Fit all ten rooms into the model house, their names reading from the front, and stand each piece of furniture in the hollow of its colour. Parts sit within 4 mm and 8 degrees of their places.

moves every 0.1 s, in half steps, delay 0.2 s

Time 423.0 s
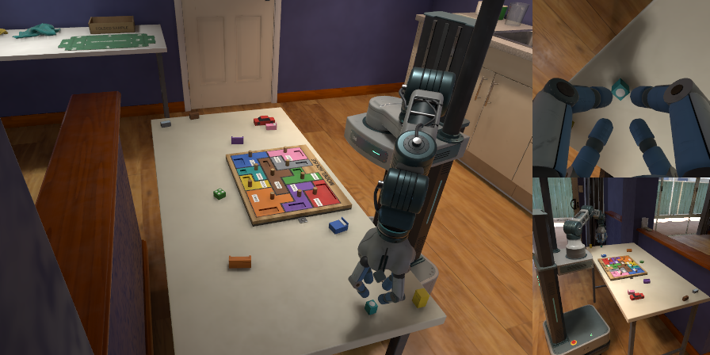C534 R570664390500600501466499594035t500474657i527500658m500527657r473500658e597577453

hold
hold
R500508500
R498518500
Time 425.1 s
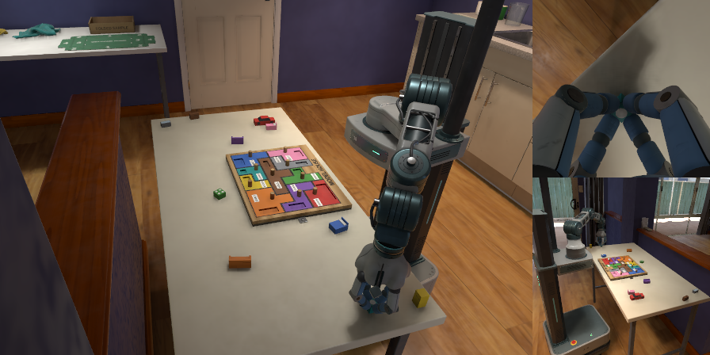C534 R569670391500600500466500594014t500484656i516500657m500517657r484500657e596579452

R464438565
R452460586e495444554
R445482597500502500500e493454558
R443492599e487464553
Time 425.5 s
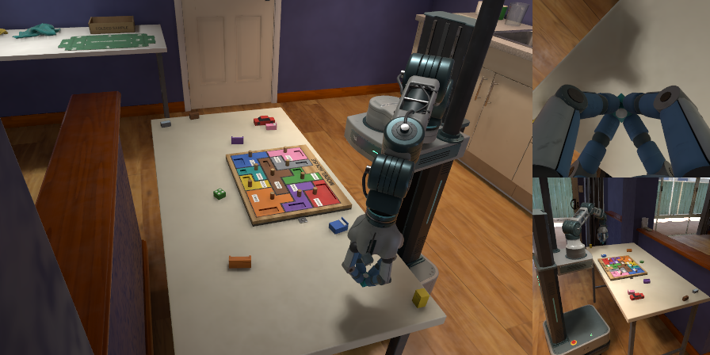C534 R562658403500600500466500594014t500484656i516500657m500517657r484500657e596566461

R443498599502502500500
R443500599
R444500601
R442500601502502500500
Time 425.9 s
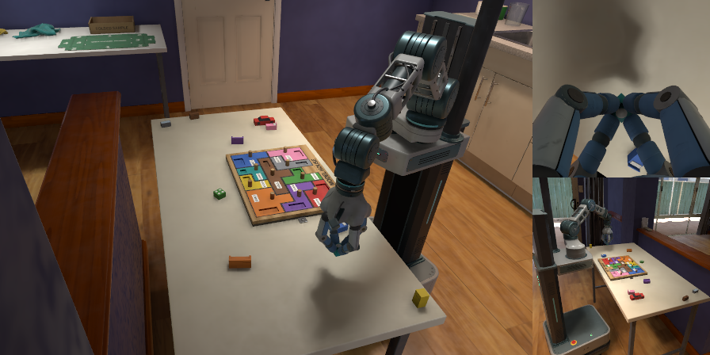C534 R550657424500600499467501594014t500484656i516500657m500517657r484500657e592559472

R442500601
R443500599500502500500
R443500599500502500500e474492544
R443500599e478496544
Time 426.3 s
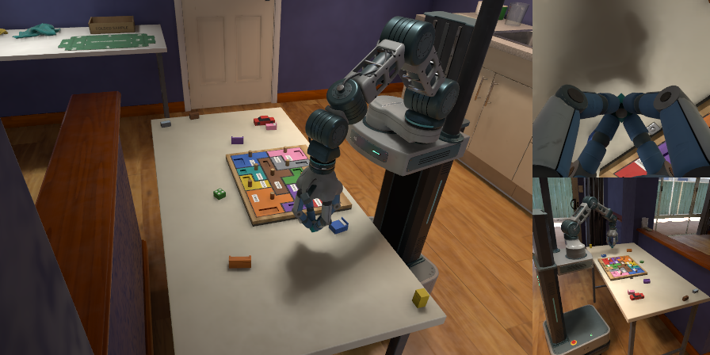C534 R539657442500600500468500595014t500484656i516500657m500517657r484500657e588555480

R445500599502502500500
R444498601
R442500601
R443500599500502500500
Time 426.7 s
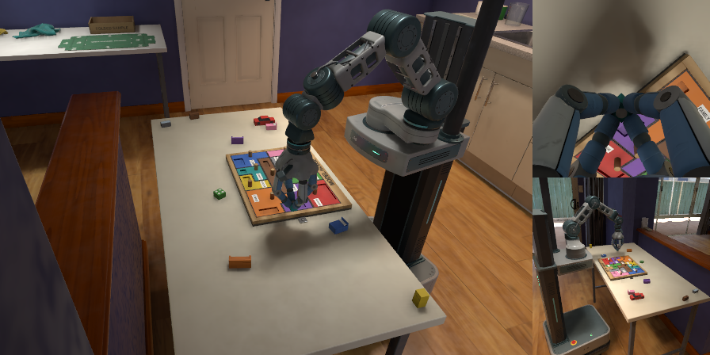C534 R527657464500600500469500595014t500484656i516500657m500517657r484500657e583553489

R443500599
R443500599502502500500
R443500599502502500500
R443500599
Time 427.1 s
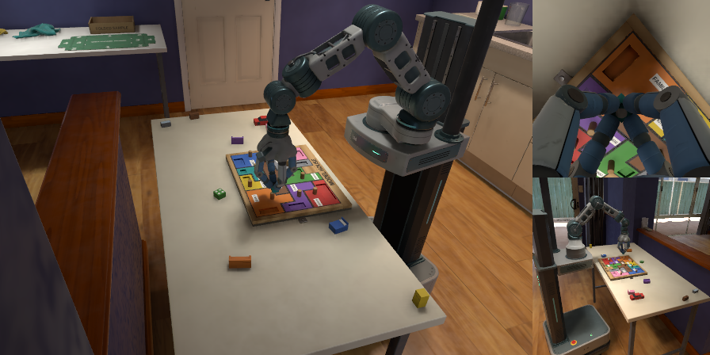C534 R513657487500600500470500595014t500484656i516500657m500517657r484500657e572552500

R444500601500502500500e458516542
R445502599500502500500e458520542
R445506597e454522542
R445516593
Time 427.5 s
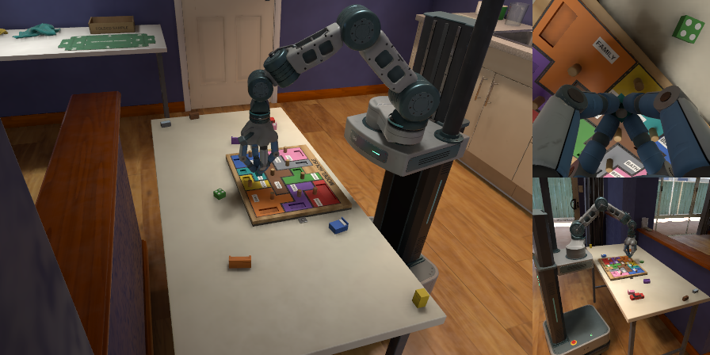C534 R501658508500600500471500596014t500484656i516500657m500517657r484500657e563555509

R457530578
R469540555
R483540529
R495534510
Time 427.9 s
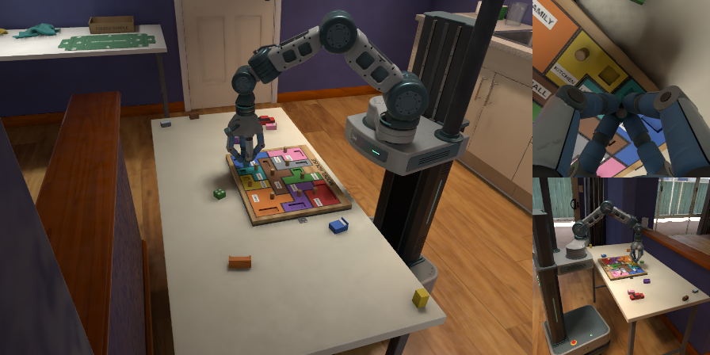C534 R492662524500600500472500596014t500484656i516500657m500517657r484500657e555559515

R500520500
hold
hold
hold
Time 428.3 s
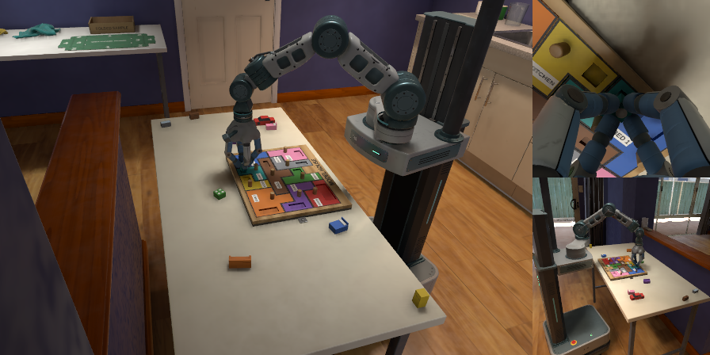C534 R491668526500600500472500596014t500484656i516500657m500517657r484500657e550563518

R498500498500502500500
R498502498500504500500m500486492
R498504498
R500508500
R500510500
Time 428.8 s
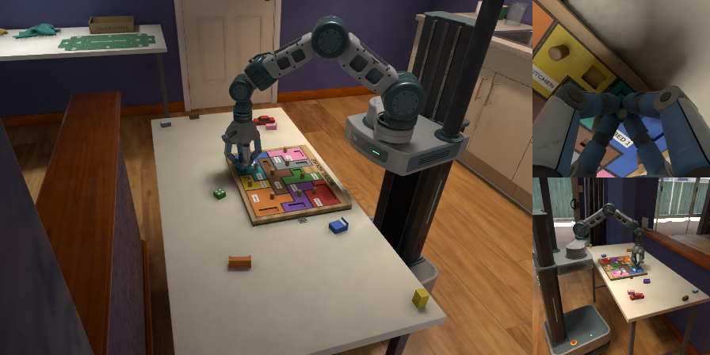C534 R491669526500600500473500596014t500484656i516500657m500517657r484500657e550563517

R502510500
hold
R500502500
hold
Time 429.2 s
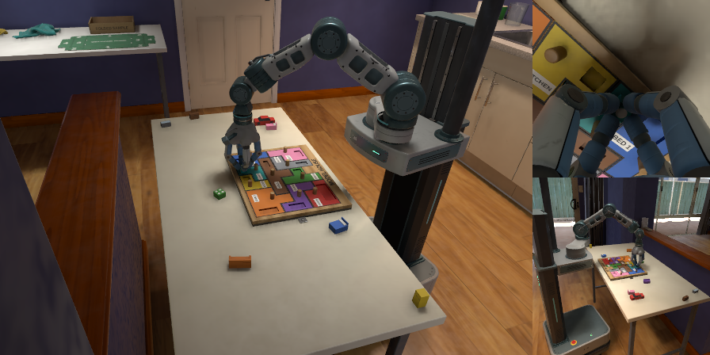C534 R491670526500600500473500596014t500484656i516500657m500517657r484500657e550564518

hold
R500498500t500505497i488500494m500490495r512500494
Rt500502499i496500498m500496498r504500498
R500496500t500499500i501500500m500501500r499500500
Rt500497500i503500500m500503500r497500500
R500496500t500495500i505500500m500505500r495500500
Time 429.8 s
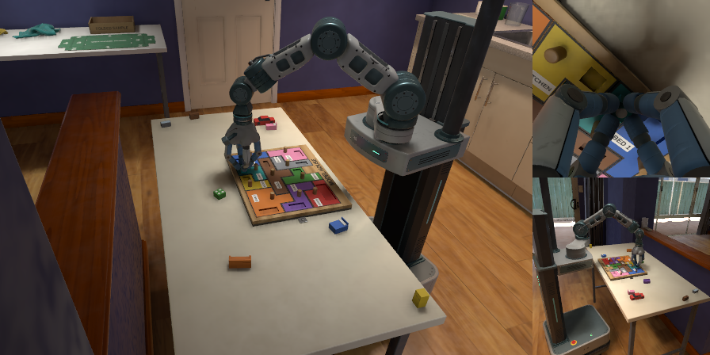C534 R491670526500600500473500596015t500483656i517500658m500517657r483500658e550563517

R500492502t500492500i509500499m500507500r492500499
R500480502t500495501i507500500r494500500
R500466504t500494501i506500500m500506501r494500500
R498448520500502500500t500485500i514500500m500515500r485500500
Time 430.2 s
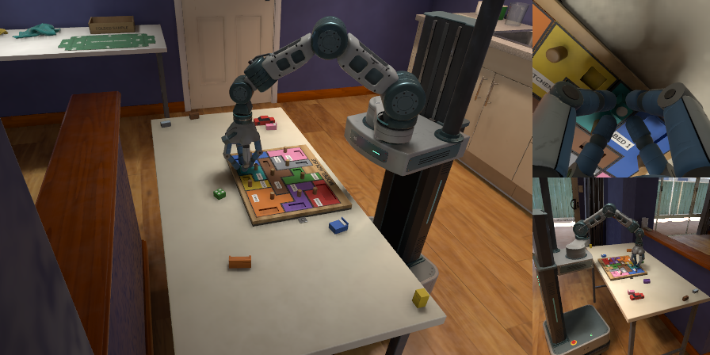C534 R491669526500600500473500596028t500476657i524500657m500523657r477500657e550562518

R496436544500504500500t500486500i513500500
R489444573500508500500m500510500e505486529
R485464593500510500500
R484482605500510500500
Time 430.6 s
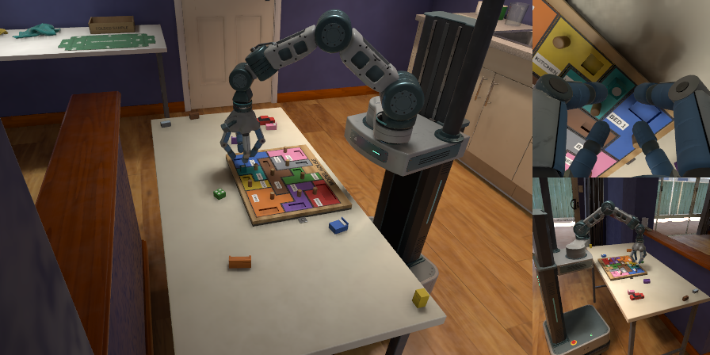C534 R490657532499600500475500597055t500462657i537500657m500537657r463500657e553558521

R484492607500510500500
R486498607500512498500
R486502607500512500500
R486508607500512500500
